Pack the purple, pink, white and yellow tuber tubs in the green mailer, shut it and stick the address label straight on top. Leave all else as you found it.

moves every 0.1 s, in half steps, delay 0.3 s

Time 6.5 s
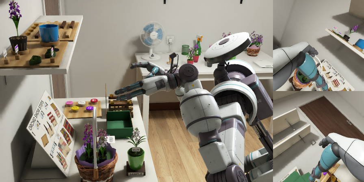C523 R510671734422506438440466572119t521486652i530630654m506630655e637771752 L496629558419539544550504587119t521513652i530370654m506370654e587687480

hold
R500496500 L500498498e487508508
R500488500e498490496 L498494500500500498500e469518514
R500478500e497482494 L500478500500500500500e468506516
R500468500e497472494 L502464500500500502500e479484511
R502458500e495462495 L504456500e489468505
R504448500e492456497 L504450500e490458503
R502442500e486454500 L502444500e488448501
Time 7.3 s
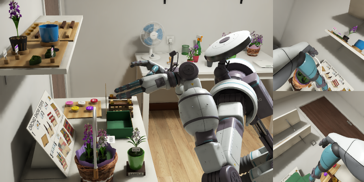C523 R510666734422506438440466572119t521486652i530630654m506630655e636767751 L496624558419539544550504587119t521513652i530370654m506370654e581687483

R498448500500500502500e490456499 L500448500e492452501
R498456500e496458498 L500454500e494458501
R500462500e500462496 L500462500e498464502
R502458500e498460496 L500458500e498462502
R500458500e500460496 L500460500e498464502
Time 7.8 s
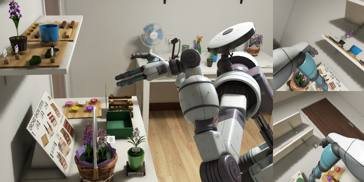C523 R510653734422506438440465572119t521486652i530630654m506630655e634756751 L497611558419539544550504587119t521513652i530370654m506370654e579675483

R500456500e498458496 L500458500e498462502
R500456500e496456497 L500454500e498460502
R500456500e500456496 L500454500e498458502
R500456500e502456496 L502456500e498460502
R502454500e500454496 L502456500500500502500e500460502
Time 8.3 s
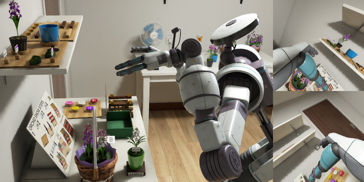C523 R510641734422505438440465572119t521486652i530630654m506630655e633745750 L497600557419539544550504587119t521513652i530370654m506370654e578665483

R500454500e500454496 L502452500e498458502
R500454500e502454496 L500454500e498458502
R500454500e502452496 L500454500e498456502
R500456500e505454493 L500458500e500460502
R500456500e505452493 L502456500e498458502
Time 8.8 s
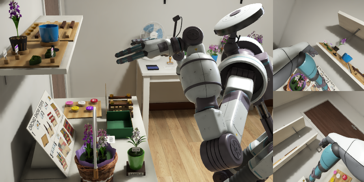C523 R511629734422505438440465572119t521486652i530630654m506630655e633733749 L497588557419538544550505587119t521513652i530370654m506370654e578654484

R502456500e507452491 L502456500e498460504
R500458500e509452491 L500458500e498460504
R498464500e513454488 L498464500e499466506
R498472500e518456486 L496472500500500498500e497476510
R498484500e520466485 L496482500e495486513
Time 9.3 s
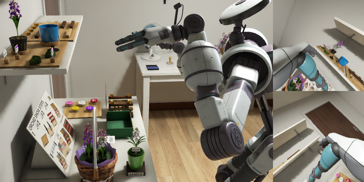C523 R511618734422505438440465572119t521486652i530630654m506630655e634720747 L497576557419538545550505587119t521513652i530370654m506370654e578643485

R498498502500500498500e515482490 L496494500500500498500e491500513
R498508502 L496504502e491506509
Le494502503
L500496500
hold
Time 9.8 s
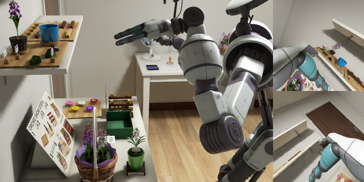C523 R510615734422506438440466572119t521486652i530630654m506630655e639714744 L496573558420539545550504587119t521513652i530370654m506370654e576641488

hold
B500499502
B498495509
B496489519
B495483530
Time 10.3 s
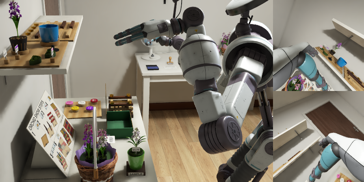C523 R510615734422506438440466572119t521486652i530630654m506630655e638714744 L496573558419539544550504587119t521513652i530370654m506370654e576641487

B493477540
L504496504 B492473548
B491469555
B490466560
B489463564
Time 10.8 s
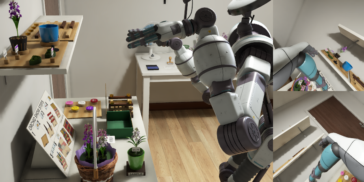C523 R505615725430506429432466565119t521486652i530630654m506630655e631714749 L512573547415539535540504592119t521513652i530370654m506370654e600641487

B489462566
R502498502 B490461567
B490462566
B490464563
B491467559
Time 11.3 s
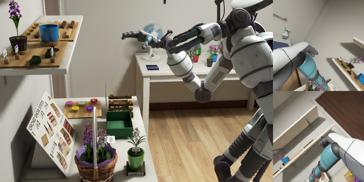C523 R500614704448506415419466548119t521486652i530630654m506630655e616714757 L547572533409539515518504598119t521513652i530370654m506370654e646641495

B492470553
B492475545
B493480536
B495485527
B497490517
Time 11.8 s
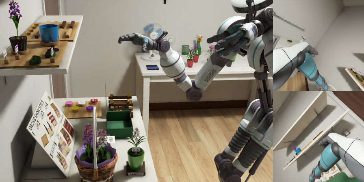C523 R498615686466506406411466530119t521486652i530630654m506630655e602714761 L579572528408539496497504600119t521513652i530370654m506370654e684641510

hold
hold
hold
hold
hold
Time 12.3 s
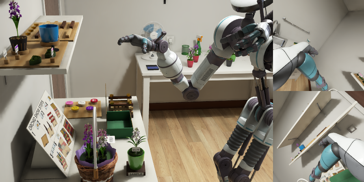C523 R498615681471506404409466525119t521486652i530630654m506630655e598714761 L588572528408539490491504600119t521513652i530370654m506370654e693641516

hold
hold
hold
hold
hold
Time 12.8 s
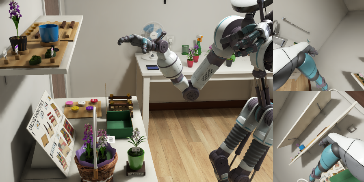C523 R498615681471506404409466525119t521486652i530630654m506630655e598714761 L588572528408539491491504600119t521513652i530370654m506370654e693641516

hold
E489504
E464514
E432527
E407537
E401539
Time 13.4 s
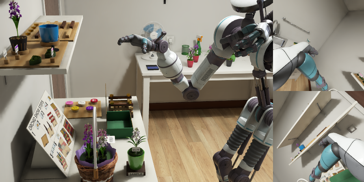C523 R498615681471506404409466525119t521486652i530630654m506630655e598714761 L588572528408539491491504600119t521513652i530370654m506370654e693641516

E419532
hold
hold
hold
hold
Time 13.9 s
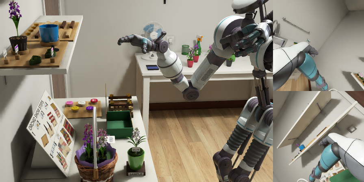C523 R498615681471506404409466525119t521486652i530630654m506630655e598714761 L588572528408539491491504600119t521513652i530370654m506370654e693641516

hold
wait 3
Li498500500m500515500
Li495500500m500548488
Li493500499m502568459
Li494500499m503554442
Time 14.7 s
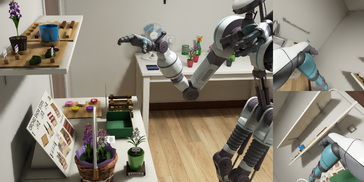C523 R498615681471506404409466525119t521486652i530630654m506630655e598714761 L588572528408539491491504600119t521513652i530370654m506370655e693641516

Lm503525454
hold
hold
hold
hold
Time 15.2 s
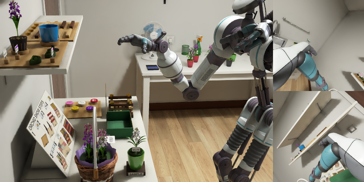C523 R498615681471506404409466525119t521486652i530630654m506630655e598714761 L588572528408539491491504600086t521514652i522371653m509445596e693641516

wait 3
Ri498500500m500490500
Ri496500500m500463493
Ri493500499m501436468
Ri494500499m502440450
Rm503466450
Rm502489470
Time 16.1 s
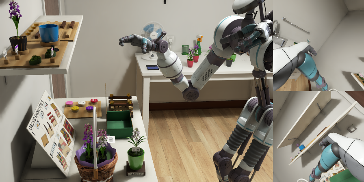C523 R498615681471506404409466525102t521486652i526629653m505589644e598714761 L588572528408539491491504600085t521514652i522371653m509445593e693641516

Rm501498489
Rm500499496
hold
hold
hold
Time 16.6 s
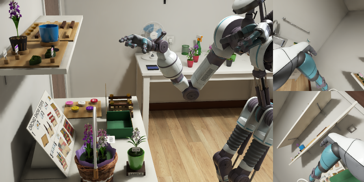C523 R498615681471506404409466525085t521486652i522629653m508554593e598714761 L588572528408539491491504600085t521514652i522371653m509445593e693641516

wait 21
R490510502504500506500t500503501i499490502 L486508506502504500500t500497501i500510502
R478522506508500512500t500506501i499486502 L470518514504508498500t500494501i500514502
R456542510514498522500t500509501i500485501 L442534527508516498500t500491501i500515501
R440556515520496530500t500510500i500488500 L420544539510522496500t500490500i500512500
R426572523526498534500t500510500i500495500e491446612 L406554547510526494500t500490500i500510500
R420574527530500534500t500510500i500497500e485446590 L405556551510526492500t500490500i500510500
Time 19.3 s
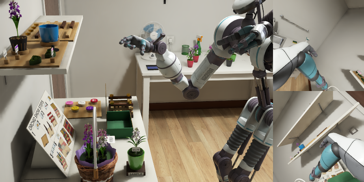C523 R494619681471509405413457523072t522493653i521615655m508554593e598711769 L582576530408540497497501600072t522507653i522385655m509445593e693641515

R418574529534500528500t500506500e473432588 L412554549508524492500t500489500i500510500
R422568529536500524500t500506500e461408598 L424546545504522492500t500489500i500511500
R428566531538502518500i500495500e459402594 L434542543500518490500t500489500i500511500e460488494
R434560531536504512500i500499500e463416566 L440538543498514490500t499489500i500510500e422532501
R440554527536504508500e466436540 L440536543498514490500t500489500i500504500e408546507
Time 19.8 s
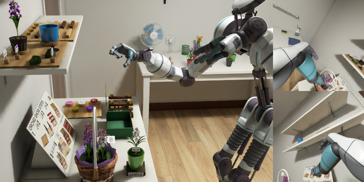C523 R474637688467527409428431505056t522505653i521609654m508554593e592694795 L559590544413546519518493598047t522491653i522401654m509445593e691631513

R434556527540504506500e466446524 L432544549494514488500t500490500i500503500e404540511
R426564533546506506500e460452512 L423556563486516484500t500501500i500501500
R418570539552506505500 L417564581480516484500t500495499i501510499m500500498
R410576545556506503500 L415566591474516486500t500499500i500501500m500500499
R408574547560506501500 L421566595470514490500t500496500
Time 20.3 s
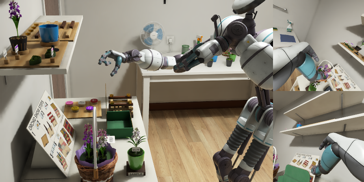C523 R456654696461553425434427483053t522508653i521608654m508554593e583677806 L543602557422557527530496595029t521477653i522410654m509446593e667640515

R408576545562506499500 L429570595466512492500t500497500i500501500e402530539
R410574545562506499500 L435572597462514494500t501488498i502512498m500500498e414526539
R408574545564504499500 L439574597458518496500t500499500i500499500m500500501e424526539
R408576545566502497500 L441580599458524498500t500501501e442530537
R410574543566502497500 L443580599458530500500e458530530
